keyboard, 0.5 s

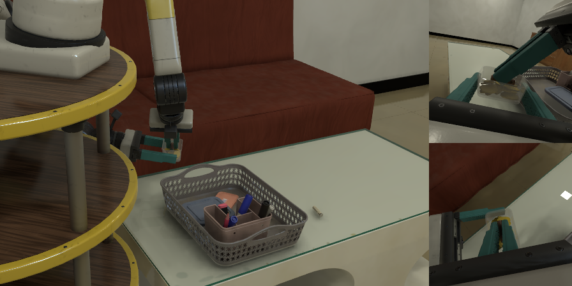R -90 616 1371, -1 81 59, 100 0 2, 9. L -87 642 1370, 99 14 2, 2 0 -100, 80. Camera 741, 2 41 91, 100 -5 0

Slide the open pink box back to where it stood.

R> r3 z15 L> x17
